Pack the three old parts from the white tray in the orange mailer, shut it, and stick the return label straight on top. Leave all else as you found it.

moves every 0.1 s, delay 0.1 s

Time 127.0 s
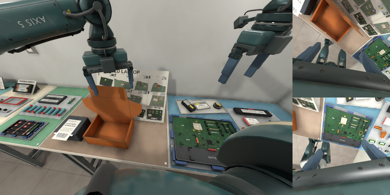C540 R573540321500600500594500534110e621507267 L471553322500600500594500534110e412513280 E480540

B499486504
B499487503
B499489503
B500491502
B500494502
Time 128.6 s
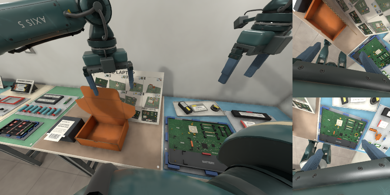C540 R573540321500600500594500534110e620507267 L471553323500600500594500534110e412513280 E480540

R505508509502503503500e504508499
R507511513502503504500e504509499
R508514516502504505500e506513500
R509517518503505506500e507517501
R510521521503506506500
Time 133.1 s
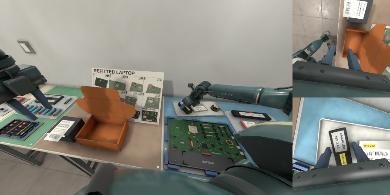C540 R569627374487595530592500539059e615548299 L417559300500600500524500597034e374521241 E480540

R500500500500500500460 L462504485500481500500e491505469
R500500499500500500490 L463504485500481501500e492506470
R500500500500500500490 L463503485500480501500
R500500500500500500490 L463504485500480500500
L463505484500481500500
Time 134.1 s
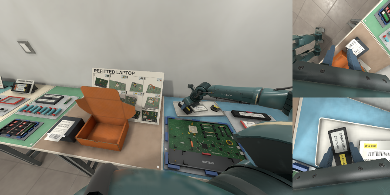C540 R569627374487594530592501539044e615548299 L384563286500600501464500593034e368530216 E480540

hold
hold
R500491500
R500480500
R498465500
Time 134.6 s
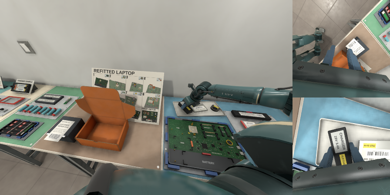C540 R569625374487594530592501539044e615548298 L384563286500600500464500593034e368530216 E480540

R495456497500501500500
R486462487500503500500
R476476476500504500500
R467488467500505500500
R463494462500506500500
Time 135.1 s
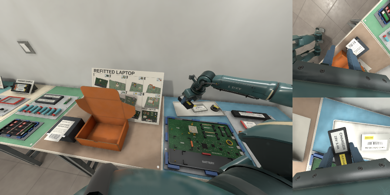C540 R562608367488594531594500535044e618545295 L384563286500600500464500593034e368530216 E480540

R461497460500506500500e497498507
R460497460500506500500
R460497460499506500500
R461498460499506501500
R461497460500506501500
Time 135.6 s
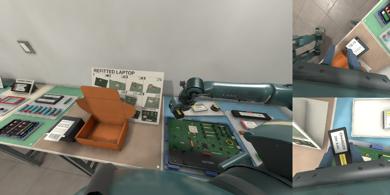C540 R541606345492594532597500524044e615544299 L384562286500600500464500593034e368530217 E480540

R461497460500507500500
R460497460499507500500e465504535
R460497461499506500500e457503537
R460497463500506500500
R459497466500506500500
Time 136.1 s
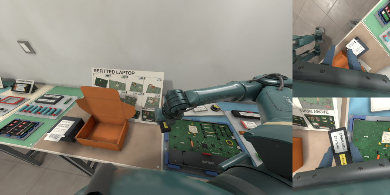C540 R520604324496594533599500513044e599547315 L384562286500600500464500593034e368530216 E480540

R457498474500507501500
R455499482500507501500
R452500492500506500500
R449500500500506500500
R447501508500506501500
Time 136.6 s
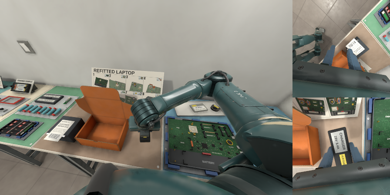C540 R496604314500594533600499501044e566551330 L384562286500600500464500593034e368530217 E480540

R446501512500506501500
R446502514500506501500
R446501514500506501500
R446501515500506501500
R449501514501505501500
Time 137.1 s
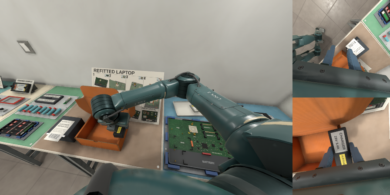C540 R467604321504595532599500488044e538552329 L384562286500600500464500593034e368530216 E480540

R468501509
R489500504
R500499503500500500500
R501499502500500500500
hold
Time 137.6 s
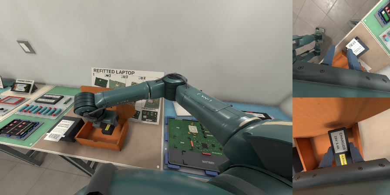C540 R456605324505595532599500485044e526552326 L384562286500600500464500593034e367530216 E480540

R500502500
R501512498
R502523495
R501530496
R500532498
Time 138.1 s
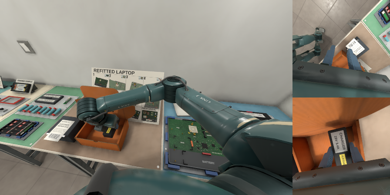C540 R457611323505594533599500485044e526554326 L384562286500600500464500593034e368530216 E480540

R500530500
R500527500
R501521500
R500514500500500500510
R500507500500500500509
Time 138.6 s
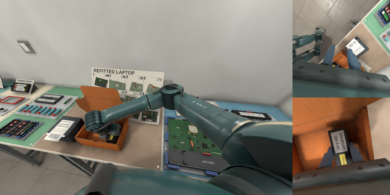C540 R457625323505594533599500485044e526561324 L384562286500600500464500593034e368530216 E480540

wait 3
R500500500
hold
hold
R500477500
R501454500
R505448500500501500500
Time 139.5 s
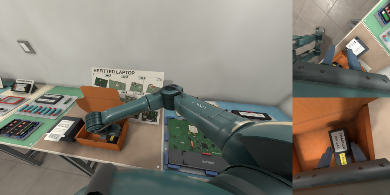C540 R457623322505594532599500485053e526560324 L384562286500600500464500593034e368530216 E480540

R514457498499503500529e511483507
R531474496498507500500e525492509
R547491494497510501500e537489511
R555499492497512501500e545492510
R557501491496513501500e549496507
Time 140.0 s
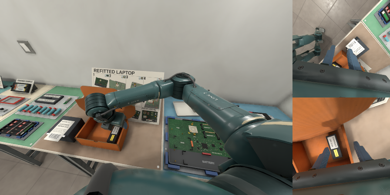C540 R469605321506595530597501476073e536551329 L384562286500600500464500593034e368530216 E480540

R557502491496513501500e551501503
R557502493496513501500e554503499
R556502496496513501500
R555502501497513501500
R553503508497513501500
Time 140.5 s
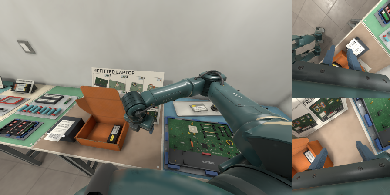C540 R499605317510597522589502454082e564551330 L384562286500600500464500593034e368530216 E480540

R551503515497513501500
R549503522497513502500
R547504527498513502500
R546504530498513502500
R546503532498513502500
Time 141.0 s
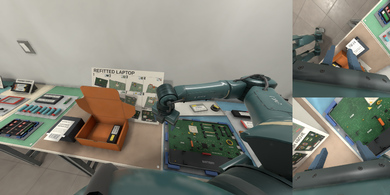C540 R526607326510598515575502434082e595549318 L384562286500600501464500593034e368530216 E480540

R546504532498513502500
R546504531498512502500
R546503532499512503500
R546503532499512503500
R546504531498513502500
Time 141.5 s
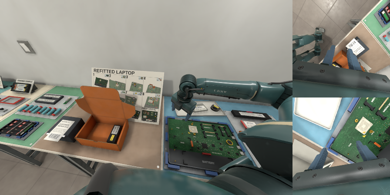C540 R550608343508599509558503419082e612547303 L384562286500600501464500593034e368530216 E480540

R545504531498513502500
R545503532499513503500
R546503532499512503500
R546504531498512502500
R545504531498513502500
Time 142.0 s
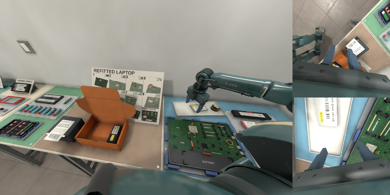C540 R575610360504600504537502407082e616546297 L384562286500600501464500593034e368530216 E480540

R545503532499513502500
R542503530499512502500
R526502518499507501500
R509501506
hold
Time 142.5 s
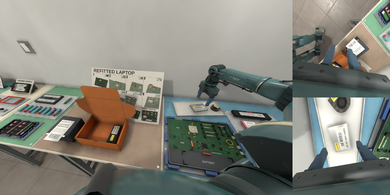C540 R596612375500600500518500402082e613548302 L384562286500600500464500593034e367530216 E480540

hold
R497516499
R495531498
R496535499e496505503
R498528500
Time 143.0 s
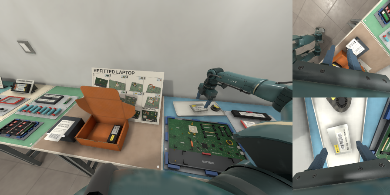C540 R595618374500600500517500402082e612549302 L384562286500600500464500593034e368530217 E480540

R499521500
R500516499
R500509500
hold
hold
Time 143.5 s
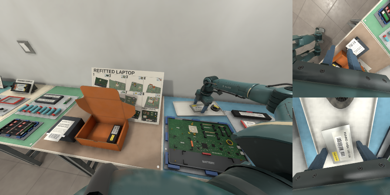C540 R595629374500600500518500402082e610551304 L384562286500600500464500593034e368530216 E480540

R500499500500500500460
R500499500500500500460
R500500500500500500460
R500500500500500500460
R500500500500500500490
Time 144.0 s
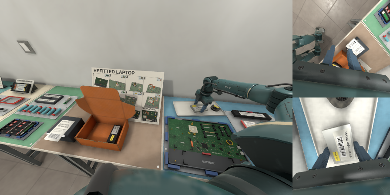C540 R595629374500600500518500402067e610551304 L384562286500600500464500593034e368530217 E480540

R500500500500500500490
R500500500500500500490
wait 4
R500491500
R500480500
R499465500
R495456497500499500500
R483463489500496500500
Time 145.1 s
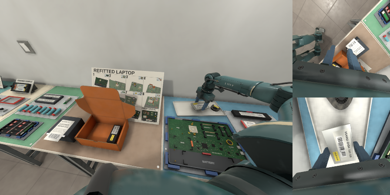C540 R594621374500600500518500402066e612549303 L384562286500600500464500593034e368530216 E480540

R470477480500493500500
R460489474500490500500
R455494471500489501500
R452496469499489501500
R452497468499489500500
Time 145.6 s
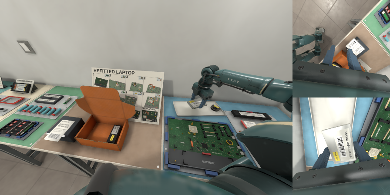C540 R578609364500600501531501405066e616546298 L384562286500600500464500593034e368530217 E480540

R452497468499489500500
R453497469499489501500
R452497469500489501500e491499512
R452497469500488501500
R452496469500488500500
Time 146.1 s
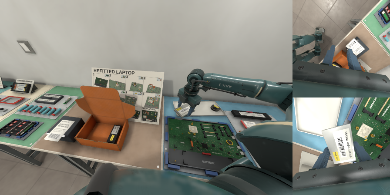C540 R553608347500600501550501413066e613547302 L384562286500600500464500593034e368530216 E480540

R453497469499489500500
R453497469499489500500
R453497468499489501500
R452496468500489501500
R452496469500489500500e461505527
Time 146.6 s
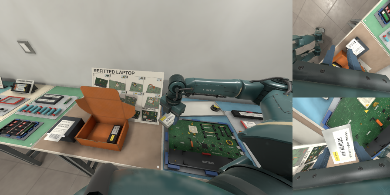C540 R528606330500600500567500426066e601550314 L384563286500600500464500593034e368530216 E480540

R452497471500489500500e454502527
R452497473500489500500
R451497477500489501500
R450498484500489501500
R448500492500489500500
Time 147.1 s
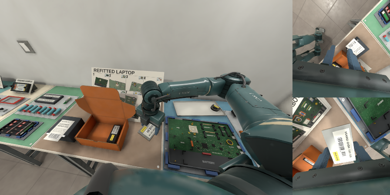C540 R502604315500600501581500441066e576551327 L384562286500600500464500593034e368530217 E480540

R447500498500488500500
R446500504500488501500
R445501509500489501500
R445502512500489501500
R445502512500489501500
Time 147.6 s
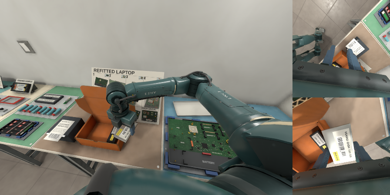C540 R473604314500600500591500459066e546552330 L384562286500600500464500593034e368530217 E480540

R444501512500489501500
R444501512501489500500
R444501512501488500500
R449501512500489501500
R468500508500493501500
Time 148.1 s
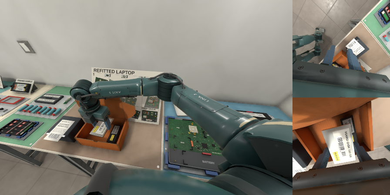C540 R443605320501600500598499479066e518551323 L384562286500600500464500593034e368530217 E480540

hold
R500500502501500501500
R501500502
R500502501
R499513501
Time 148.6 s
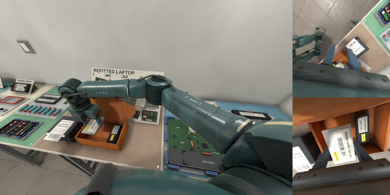C540 R435605322500600501599500485066e510550319 L384562286500600500464500593034e368530217 E480540

R499526500
R500533500
R500534500
R500534500
R500531500
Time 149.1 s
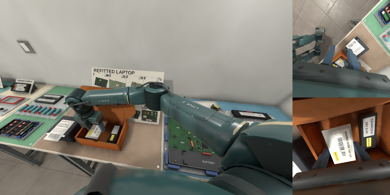C540 R435618322500600500599500485066e509556317 L384562286500600500464500593034e368530216 E480540

R501523500
R500515500500499500510
R500508500500499500509
hold
hold
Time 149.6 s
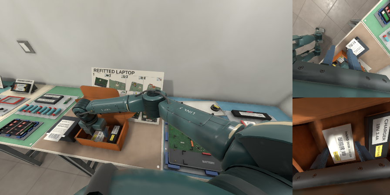C540 R435629322500600500599500486075e508562315 L384562286500600500464500593034e368530217 E480540

hold
hold
R500476500
R500453500
R502445500500501500500
R508452497500501500492
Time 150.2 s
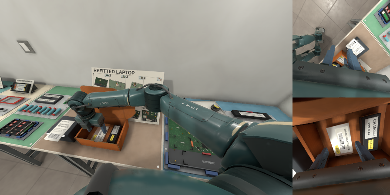C540 R435616322500600500599500486075e510557317 L384562286500600500464500593034e368530217 E480540

R523468492500503500500
R540485487500505500500
R550496484499506500500
R554499483499506500500
R555501482499506499500e548507513
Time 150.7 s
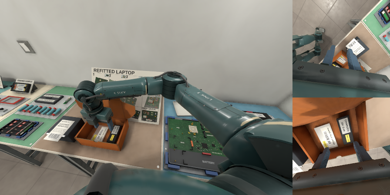C540 R452604317499600501598501478067e525550326 L384562286500600500464500593034e368530216 E480540

R555502482499506499500
R554502484499506499500
R554501487499506499500
R554502492499506499500
R554502499500506500500
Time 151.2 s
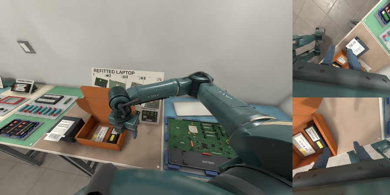C540 R481605309499600501595501468067e551552331 L384562286500600500464500593034e368530216 E480540

R553502507500506500500
R553502513499506499500
R552503519499506499500
R551503524499506499500
R551503526500506499500
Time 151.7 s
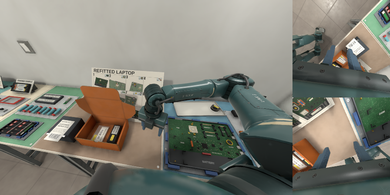C540 R509606315499600501590501457067e581552325 L384562286500600500464500593034e368530216 E480540

R551503526500506499500
R551503525500506500500
R551502525500506500500
R551502526500506499500
R550502526500506499500
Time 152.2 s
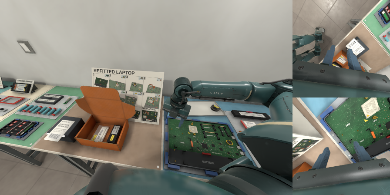C540 R539607330500600500585500447067e610548305 L384562286500600501464500593034e368530216 E480540

R550503525500506500500
R551503525500506500500
R551502526501506499500
R551502526501506499500
R550502525500506500500
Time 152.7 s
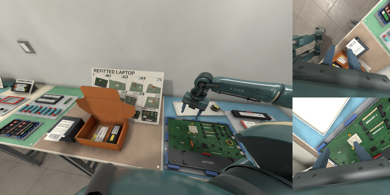C540 R564608342500600500579500438067e619545293 L384562286500600501464500593034e368530216 E480540

R550502525500506500500
R551502525500506499500
R551502526500506499500
R550502526500506500500
R550503525501506500500
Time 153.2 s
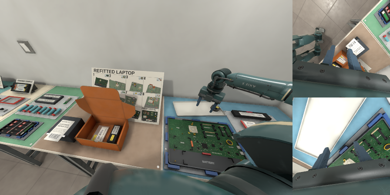C540 R591609356500600500571500430067e622543288 L384562286500600501464500593034e368530216 E480540

R550503525501505499500
R550502526500505499500
R550502526500506499500e489502519
R547502524500506499500e487501520
R529501515
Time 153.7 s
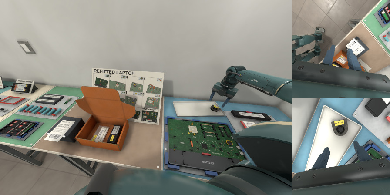C540 R618612369499600500564500423067e619546294 L384563286500600500464500593034e368530216 E480540

R509500506
hold
hold
hold
hold
R500517500
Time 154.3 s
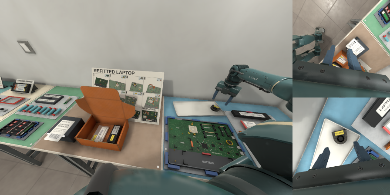C540 R623611372500600500562500422067e616545298 L384562286500600500464500593034e368530216 E480540

R499533500
R500536500500501500500
R500530500
R500523500
R499517500
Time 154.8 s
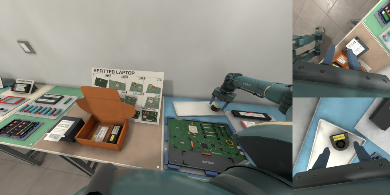C540 R623625372500600500562500421067e614549300 L384562286500600500464500593034e368530216 E480540

R500509500
hold
hold
R500499500500500500495
hold
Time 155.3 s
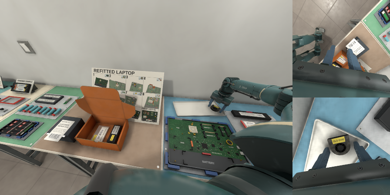C540 R623629372500600500562500421067e613551301 L384563286500600500464500593034e368530216 E480540

R500500500500500500495
R500500500500500500495
R500500500500500500495
R500500500500500500495
R500500500500500500495
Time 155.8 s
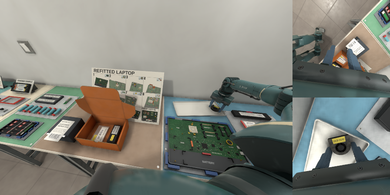C540 R623629372500600500562500421055e613551301 L384563286500600500464500593034e368530216 E480540

hold
R500500500500500500495
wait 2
R500491500
R499481500
R498466500500500500505
R495457498
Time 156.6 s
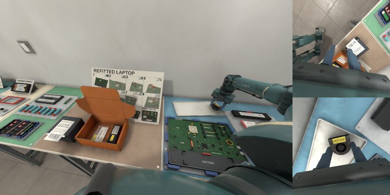C540 R623624372500600500562500421053e614549300 L384562286500600500464500593034e368530216 E480540

R483463492500502500500
R468477486500504500500
R457488481500506501500
R451495478500507501500
R449498476500507501500
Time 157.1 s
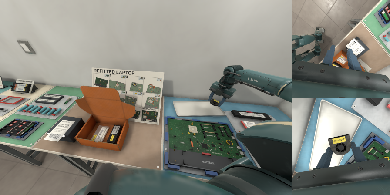C540 R608609365500600501556501417052e620544292 L384563286500600500464500593034e368530216 E480540

R448498476500506500500
R448498476499506500500
R448498477499506501500
R448498477500507501500
R448498476500507501500
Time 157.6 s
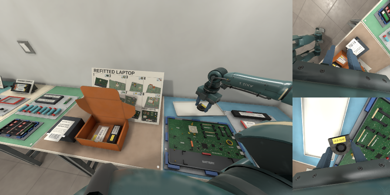C540 R581608353501600501546500411052e621544289 L384563286500600500464500593034e368530216 E480540

R449498476500507501500
R449498477499507500500e490501519
R449498477499506500500
R448496477500506500500
R449497476500507501500
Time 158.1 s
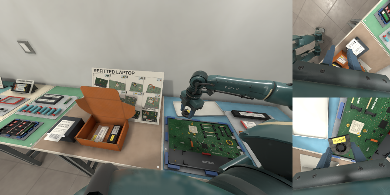C540 R553607340501600501535500406052e616545297 L384563286500600500464500593034e368530216 E480540

R449498476500507501500
R449498477500507500500
R448497477500507500500
R449497477500507500500e462506531
R449497476500507501500e456502530
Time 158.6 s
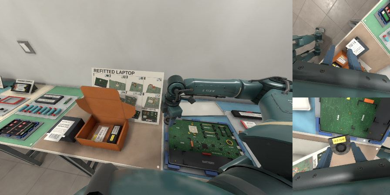C540 R526605327501600501523501403052e602549313 L384563286500600500464500593034e368530216 E480540

R449497476500506501500e452505527
R449497477500506500500e448507524
R449498480500507500500e445504521
R448499483500507501500
R447499488500507501500
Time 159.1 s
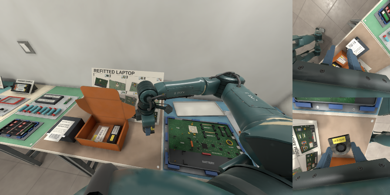C540 R498604316501600501511501401052e575551327 L384562286500600500464500593034e368529216 E480540

R447499494500507501500
R446500500500506500500
R445501505500506500500
R445501508500507501500
R446502510500507501500
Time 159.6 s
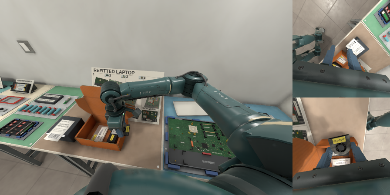C540 R469604315501600500499500400052e545552330 L384562286500600500464500593034e368530217 E480540

R445502511501506501500
R445502511501506500500
R445501511501506500500
R449501510501506501500
R468501507
